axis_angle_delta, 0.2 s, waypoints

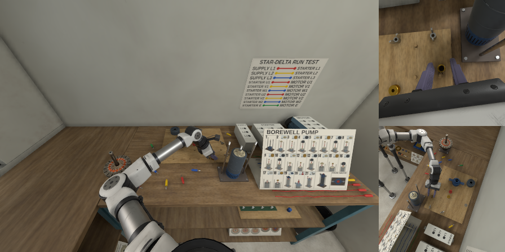R 764 -1 50, 24 -52 -82, -91 -42 -1, 35. Base. Camera 255 21 623, 78 19 -59, 24 -97 0

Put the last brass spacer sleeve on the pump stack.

position: 0.7 -0.1 -0.3; rotation: 0.85 -0.33 -0.40 0.3
base: 0.0 0.0 0.0
